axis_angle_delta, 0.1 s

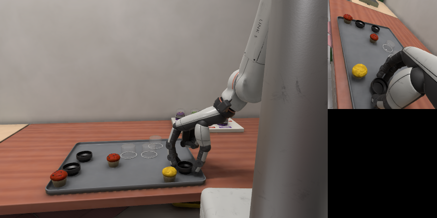R 413 197 830, -9 13 -99, 56 83 6, 46, tips 21 33 177, 34 99 178, 9 100 178, -14 57 94, -30 56 85. Base. Camera -215 249 1143, 97 2 -22, 3 -100 0

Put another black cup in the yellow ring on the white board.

gripper: 3.0; thumb: 0.0 0.5 -0.2; index: -0.1 -0.2 -0.1; middle: 0.0 -0.2 -0.1; ring: 0.0 0.0 -0.2; little: 0.1 0.0 -0.2
base: 0.0 0.0 0.0
